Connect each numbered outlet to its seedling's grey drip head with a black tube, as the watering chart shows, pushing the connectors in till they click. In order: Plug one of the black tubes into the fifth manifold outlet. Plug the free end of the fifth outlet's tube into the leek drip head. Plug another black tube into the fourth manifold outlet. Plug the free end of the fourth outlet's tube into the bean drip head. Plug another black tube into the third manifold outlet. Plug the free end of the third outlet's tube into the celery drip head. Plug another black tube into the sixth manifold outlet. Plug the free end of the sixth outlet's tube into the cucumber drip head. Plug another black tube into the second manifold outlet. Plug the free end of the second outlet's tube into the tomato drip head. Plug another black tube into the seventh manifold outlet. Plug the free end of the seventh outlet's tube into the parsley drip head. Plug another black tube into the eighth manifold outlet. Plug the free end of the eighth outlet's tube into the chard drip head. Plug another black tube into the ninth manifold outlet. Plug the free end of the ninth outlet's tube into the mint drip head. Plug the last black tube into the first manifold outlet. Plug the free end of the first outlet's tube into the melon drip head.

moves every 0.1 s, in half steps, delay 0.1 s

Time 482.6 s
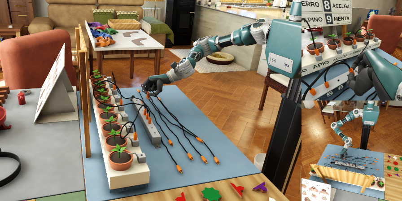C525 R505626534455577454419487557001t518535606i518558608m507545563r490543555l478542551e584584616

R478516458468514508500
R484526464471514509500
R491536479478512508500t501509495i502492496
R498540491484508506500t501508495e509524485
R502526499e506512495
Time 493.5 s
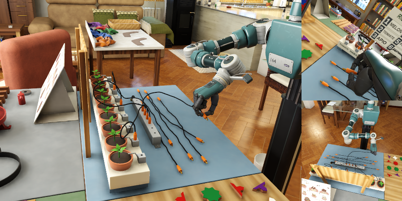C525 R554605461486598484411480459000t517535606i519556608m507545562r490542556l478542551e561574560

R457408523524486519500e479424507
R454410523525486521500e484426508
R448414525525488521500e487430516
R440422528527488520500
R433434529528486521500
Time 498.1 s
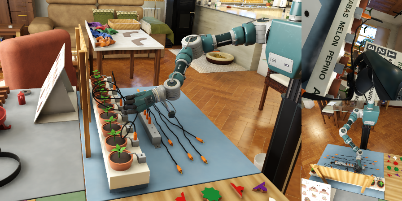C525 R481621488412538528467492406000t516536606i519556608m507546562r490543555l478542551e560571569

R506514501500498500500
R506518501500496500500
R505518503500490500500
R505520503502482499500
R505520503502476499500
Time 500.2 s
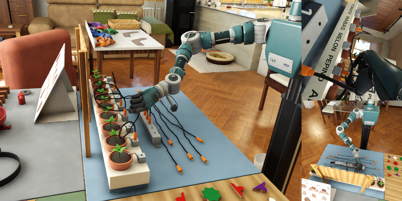C525 R489615487410543505489489401012t518527607i517566608m506544573r490540566l479539559e559563582

R530430496485512469500t500502499
R532438495485512469500
R540452495483512467500
R551468496483512467500e500464510
R559478496485512469500t500501500
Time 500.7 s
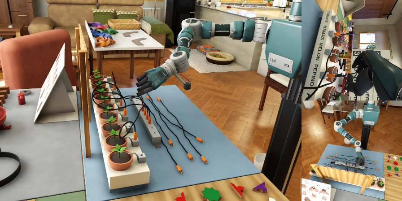C525 R498601486427568506474480406011t518529606i517565608m506543574r490540566l479539560e559550585

R567492494485510469500
R573500494482510468500
R576506497483512467500
R577508496485512469500
R574516496485512469500e503510510
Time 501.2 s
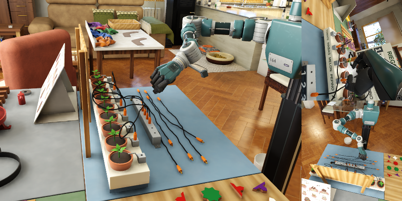C525 R518600486451587500458476413010t518530606i517565608m506543574r490540566l479539560e560551589

R571522496483512467500e505516512
R566526495483510467500e506522513
R563534495485510469500e506530511
R559544496485512469500e507536512
R554550497483512470500e509536511
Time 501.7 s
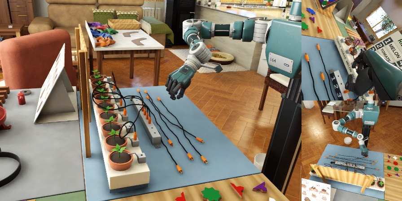C525 R536608484478597490442479421010t518530606i517565608m506543574r490540566l479539560e561557592

R554556497482510468500
R554558497483510467500
R553558498485512469500
R551558496483512470500
R550562498483512470500
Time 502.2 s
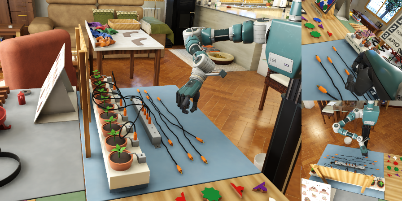C525 R551623484505597476429486431010t518530606i517565608m506543574r490540566l479539560e565570595

R548564499483510470500
R543568498483510470500
R534568498484510471500e523544509
R520564499489508478500e517532504
R509550498493504485500
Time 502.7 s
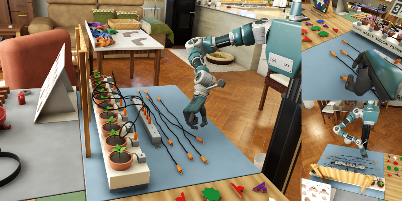C525 R563640483527588461420498440010t518530606i517565608m506543574r490540566l479539560e571582598

R502528499496502493500
hold
hold
hold
R503510500
R503522500
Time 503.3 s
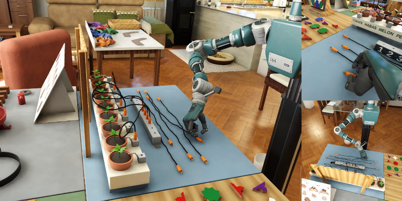C525 R563645483531586458419501441010t518530606i517565608m506543574r490540566l479539560e572584598

R503528497
R503528497
R507522502
R511514507
hold
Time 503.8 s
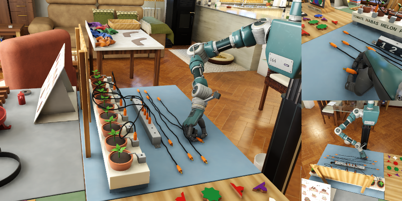C525 R564652483531585458419500441010t518530606i517565608m506543574r490540566l479539560e574588598

hold
Ri500499500
hold
hold
Rt499502500i500497500
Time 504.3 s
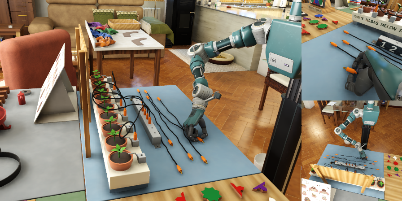C525 R564652483531585458419500441010t518530606i518565608m506543574r490540566l479539560e574588598

Rt500505500i501495500
hold
Ri501495500
Ri500495500
hold
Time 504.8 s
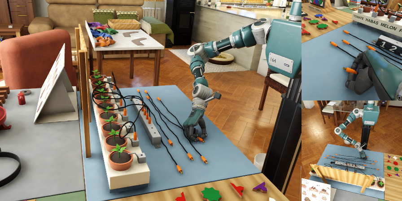C525 R564652483531585458419500441002t518534606i519559608m506543574r490540566l479539560e574588598

Rt500500499i500497499
Rt501509495i502490495m500500498r500500498l500501498
Rt501517491i503484490m500500497r500500497l501500497
Rt502519490i504483489m500500497l501500497
R503498500501500502500i503483489m500500497r500500497l501501497
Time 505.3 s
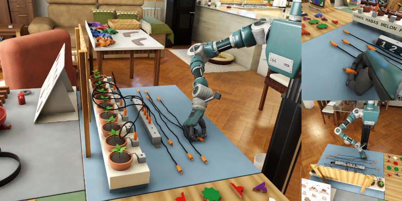C525 R564652483531586458419500441000t518535605i519556607m506544572r490540564l479539557e574588598

R500478500506498508500t502519489m500500497r500500497l501501498
R495454497511496514500t502517490i504483490m500500497l500500498
R485444497518496522500t501513493i502487492m500500497r500500497l500500498e473460489
R479448499522494526500t501509495i502490494m500500497l500500498
R473452499524492527500m500500497r500501497l500501498
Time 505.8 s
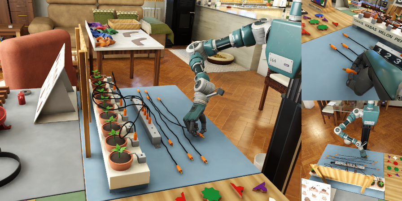C525 R561644484521592468421496439000t518535606i520556608m506544567r490540559l479540554e570581596

R473454499526492528500t501509495i500491494m500500497l500501498
R472454500526494528500t501510495i502491495r500501498
R472456500526494528500t501509495m500501498r500501499l500501499
R469460500526492528500l500501499
R467466501526492528500m500501499r499501499
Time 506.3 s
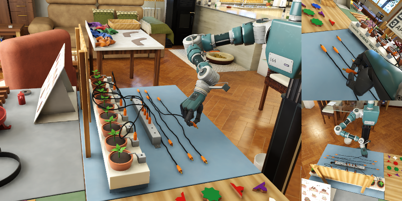C525 R552632485497600490427491432000t518535606i519556608m506544563r490541557l478541551e563572588

R464472501526494528500e480464467
R462476501526494528500
R459482500524492529500
R457486502524492529500
R456492503527494530500
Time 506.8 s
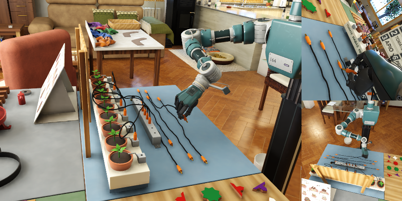C525 R540626486471595512435489425000t518535606i519556608m506545563r490542556l478542551e559564580

R453496503527494530500
R452498501526494528500
R450498502524492529500e493482469
R451498504524492529500e494486471
R451500504526494528500e497496474
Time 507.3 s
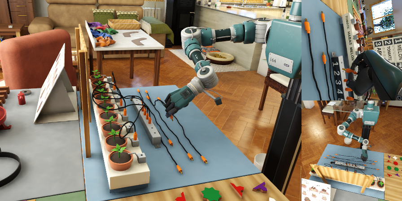C525 R525625488446579530442491419000t518535606i519556608m506545563r490542556l478542551e557561572

R453504503526494528500e498502473
R453506503524492529500e499502470
R460514502523492528500e500504474
R467524504522494526500e501514470
R483536501519496520500
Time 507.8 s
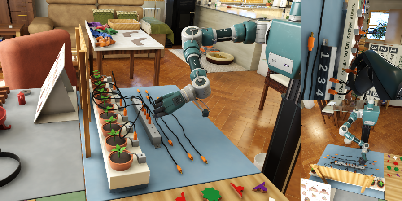C525 R512626489426554540449496414000t518535606i519556608m506545563r490542556l478542551e557562564

R494542499513496513500
R502526499506498508500
hold
hold
R503500500
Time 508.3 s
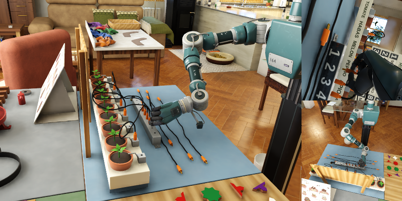C525 R510632489421544543451498413000t518535606i519556608m506545563r490542556l478542551e558566561

hold
hold
hold
R503500500
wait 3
R504504499498500504500
R504508499498500507500
